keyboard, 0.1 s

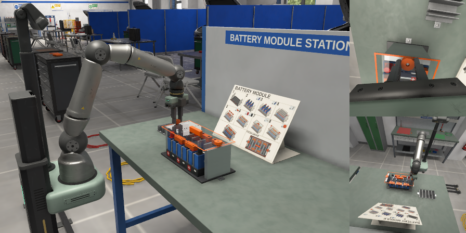R 3 475 1413, 0 100 0, 72 0 69, 29. Base. Camera 634, -1 31 95, 100 2 0

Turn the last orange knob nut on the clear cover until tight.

> e11 x29
